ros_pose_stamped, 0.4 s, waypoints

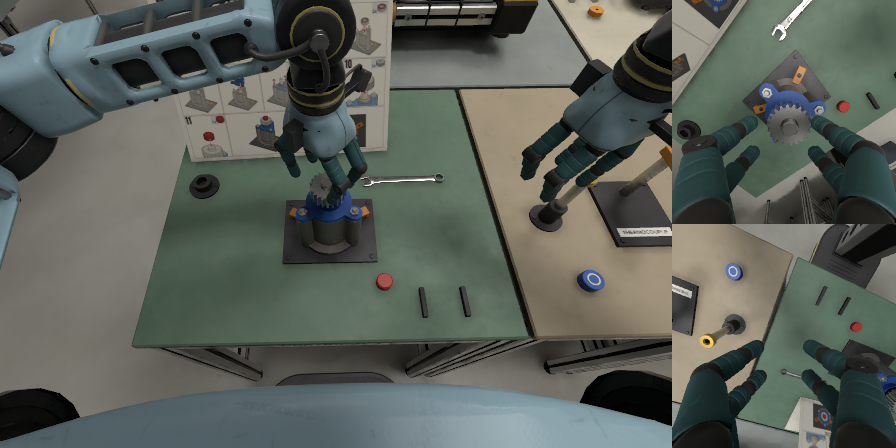R 369 -290 217, 0 0 -100, -37 93 0, 40, tips 19 -28 131, 19 28 131, -19 28 131, -19 -28 131. L 413 9 171, 0 0 -100, -67 -74 0, 54, tips 19 35 131, 19 -35 131, -19 -35 131, -19 35 131. Base. Camera 120 -4 544, 49 -1 -87, -3 -100 0
right_pose: {position: {x: 0.3691, y: -0.2904, z: 0.2168}, orientation: {x: -0.190, y: 0.982, z: 0.002, w: 0.001}}
right_gripper: {position: 0.0396}
right_thumb: {thumb_x: 0.0187, thumb_y: -0.0280, thumb_z: 0.1307}
right_index: {index_x: 0.0186, index_y: 0.0278, index_z: 0.1309}
right_middle: {middle_x: -0.0186, middle_y: 0.0277, middle_z: 0.1309}
right_ring: {ring_x: -0.0186, ring_y: -0.0277, ring_z: 0.1308}
left_pose: {position: {x: 0.4130, y: 0.0086, z: 0.1712}, orientation: {x: -0.933, y: 0.360, z: -0.001, w: 0.001}}
left_gripper: {position: 0.0542}
left_thumb: {thumb_x: 0.0191, thumb_y: 0.0355, thumb_z: 0.1306}
left_index: {index_x: 0.0186, index_y: -0.0350, index_z: 0.1310}
left_middle: {middle_x: -0.0186, middle_y: -0.0353, middle_z: 0.1307}
left_ring: {ring_x: -0.0186, ring_y: 0.0354, ring_z: 0.1307}
base: {forward: 0.0000, left: 0.0000, turn_left: 0.000}

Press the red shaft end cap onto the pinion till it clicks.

right_pose: {position: {x: 0.3632, y: -0.2739, z: 0.2148}, orientation: {x: -0.089, y: 0.996, z: 0.000, w: -0.001}}
right_gripper: {position: 0.0401}
right_thumb: {thumb_x: 0.0187, thumb_y: -0.0283, thumb_z: 0.1307}
right_index: {index_x: 0.0186, index_y: 0.0285, index_z: 0.1310}
right_middle: {middle_x: -0.0186, middle_y: 0.0284, middle_z: 0.1309}
right_ring: {ring_x: -0.0186, ring_y: -0.0283, ring_z: 0.1309}
left_pose: {position: {x: 0.3888, y: 0.1627, z: 0.1995}, orientation: {x: -0.933, y: 0.360, z: -0.002, w: 0.000}}
left_gripper: {position: 0.0544}
left_thumb: {thumb_x: 0.0191, thumb_y: 0.0358, thumb_z: 0.1306}
left_index: {index_x: 0.0186, index_y: -0.0360, index_z: 0.1310}
left_middle: {middle_x: -0.0186, middle_y: -0.0358, middle_z: 0.1308}
left_ring: {ring_x: -0.0186, ring_y: 0.0356, ring_z: 0.1307}
